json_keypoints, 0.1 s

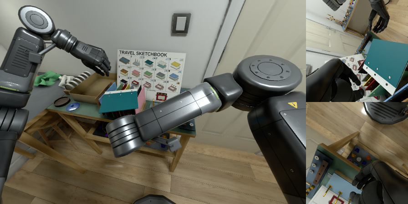R 432 10 907, 93 -26 -25, -26 -1 -97, 13, tips 15 33 124, 21 60 125, 4 60 125, -12 61 122, -28 63 109. L 582 257 1040, 42 -6 -91, 14 99 0, 1, tips 15 -35 125, 16 -58 126, 7 -44 74, -10 -41 66, -22 -39 60. Base. Head 4 33. Camera 172 8 1259, 73 6 -68, 7 -100 -1
{"right": {"points": [319.8, 40.9, 937.0, 435.9, 9.7, 922.6, 427.4, 9.4, 891.2], "thumb": [15.0, 32.9, 124.1], "index": [21.1, 60.4, 125.5], "middle": [3.9, 60.4, 125.0], "ring": [-12.3, 60.8, 121.6], "little": [-28.0, 63.3, 109.2]}, "left": {"points": [531.7, 264.6, 1148.6, 583.1, 267.8, 1039.7, 580.1, 246.8, 1039.7], "thumb": [15.4, -34.9, 124.8], "index": [15.7, -58.3, 125.7], "middle": [6.6, -43.7, 73.8], "ring": [-9.9, -40.7, 65.6], "little": [-21.6, -38.7, 59.5]}, "base": [0.0, 0.0, 0.000], "head": [0.068, 0.571]}

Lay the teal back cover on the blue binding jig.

{"right": {"points": [314.7, 34.0, 927.6, 433.6, 12.8, 917.9, 425.7, 8.3, 886.3], "thumb": [15.3, 32.6, 123.9], "index": [21.1, 60.6, 125.5], "middle": [3.9, 60.6, 125.0], "ring": [-12.3, 60.8, 121.7], "little": [-27.9, 63.2, 109.2]}, "left": {"points": [531.5, 264.8, 1148.7, 583.0, 267.9, 1039.8, 579.9, 246.9, 1039.8], "thumb": [15.8, -35.5, 124.8], "index": [15.5, -58.2, 125.7], "middle": [6.6, -43.7, 73.9], "little": [-21.4, -38.7, 59.6]}, "base": [0.0, -0.1, 0.000]}
